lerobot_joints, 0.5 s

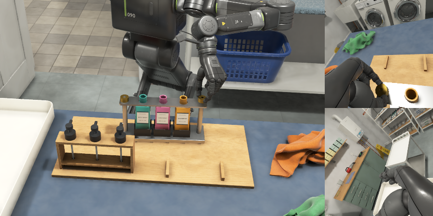R joints 118 49 -67 118 -128 93 -25, 497 -186 537, 83 53 -18, 50 -85 -17, 96, tips 15 -12 123, 21 106 124, 4 106 125, -13 107 122, -28 104 102. L joints 131 80 -123 127 59 -85 106, 426 393 176, 19 -14 -97, -58 -81 0, 12, tips 15 -28 124, 15 -64 125, 6 -45 63, -10 -43 56, -22 -42 51. Torso joints 294. Base. Camera 1506 695 933, -75 -31 -59, -40 92 3
{"right_j1.pos": 118.0, "right_j2.pos": 49.4, "right_j3.pos": -67.1, "right_j4.pos": 117.7, "right_j5.pos": -127.7, "right_j6.pos": 93.3, "right_j7.pos": -24.9, "right_grip.pos": 100, "right_thumb_x.pos": 14.9, "right_thumb_y.pos": -12.0, "right_thumb_z.pos": 123.1, "right_index_x.pos": 21.1, "right_index_y.pos": 105.6, "right_index_z.pos": 124.2, "right_middle_x.pos": 3.9, "right_middle_y.pos": 106.3, "right_middle_z.pos": 125.3, "right_ring_x.pos": -12.6, "right_ring_y.pos": 106.7, "right_ring_z.pos": 121.6, "right_little_x.pos": -28.2, "right_little_y.pos": 104.4, "right_little_z.pos": 102.2, "left_j1.pos": 130.7, "left_j2.pos": 79.7, "left_j3.pos": -123.4, "left_j4.pos": 126.5, "left_j5.pos": 59.0, "left_j6.pos": -84.7, "left_j7.pos": 105.6, "left_grip.pos": 12, "left_thumb_x.pos": 15.1, "left_thumb_y.pos": -27.5, "left_thumb_z.pos": 123.7, "left_index_x.pos": 15.2, "left_index_y.pos": -63.6, "left_index_z.pos": 124.9, "left_middle_x.pos": 6.4, "left_middle_y.pos": -44.7, "left_middle_z.pos": 62.6, "left_ring_x.pos": -10.3, "left_ring_y.pos": -42.9, "left_ring_z.pos": 56.0, "left_little_x.pos": -22.1, "left_little_y.pos": -42.1, "left_little_z.pos": 51.1, "t1.pos": 293.6, "forward.pos": 0.0, "left.pos": 0.0, "turn_left.pos": 0.0}

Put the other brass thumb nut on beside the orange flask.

{"right_j1.pos": 118.0, "right_j2.pos": 49.4, "right_j3.pos": -67.1, "right_j4.pos": 117.7, "right_j5.pos": -127.7, "right_j6.pos": 93.3, "right_j7.pos": -24.9, "right_grip.pos": 100, "right_thumb_x.pos": 14.9, "right_thumb_y.pos": -12.0, "right_thumb_z.pos": 123.1, "right_index_x.pos": 21.1, "right_index_y.pos": 105.6, "right_index_z.pos": 124.3, "right_middle_x.pos": 3.9, "right_middle_y.pos": 106.3, "right_middle_z.pos": 125.3, "right_ring_x.pos": -12.6, "right_ring_y.pos": 106.7, "right_ring_z.pos": 121.6, "right_little_x.pos": -28.2, "right_little_y.pos": 104.3, "right_little_z.pos": 102.2, "left_j1.pos": 130.4, "left_j2.pos": 85.2, "left_j3.pos": -122.1, "left_j4.pos": 125.6, "left_j5.pos": 60.5, "left_j6.pos": -75.7, "left_j7.pos": 88.4, "left_grip.pos": 0, "left_thumb_x.pos": 16.3, "left_thumb_y.pos": -37.0, "left_thumb_z.pos": 122.0, "left_index_x.pos": 16.7, "left_index_y.pos": -53.5, "left_index_z.pos": 122.1, "left_middle_x.pos": 6.3, "left_middle_y.pos": -44.8, "left_middle_z.pos": 62.7, "left_ring_x.pos": -10.4, "left_ring_y.pos": -43.2, "left_ring_z.pos": 55.9, "left_little_x.pos": -21.7, "left_little_y.pos": -42.0, "left_little_z.pos": 51.1, "t1.pos": 293.5, "forward.pos": -0.1, "left.pos": 0.0, "turn_left.pos": 0.0}
